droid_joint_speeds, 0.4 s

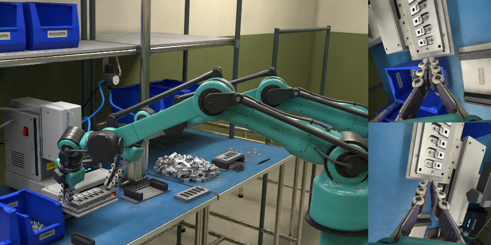R joints -25 75 110 5 64 111, 809 202 136, 37 26 -90, 93 -1 38, 6. L joints 23 70 117 25 73 59, 809 396 137, 42 -26 -87, -90 1 -44, 0. Torso joints 243. Camera -306 1349 744, 56 -79 -24, -81 -59 3

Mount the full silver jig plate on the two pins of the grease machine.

[-0.03, -0.54, 0.12, -0.01, 0.00, 0.03, 0.33, 0.07, -0.45, 0.01, 0.02, 0.04, -0.07, 0.58, 0.000]
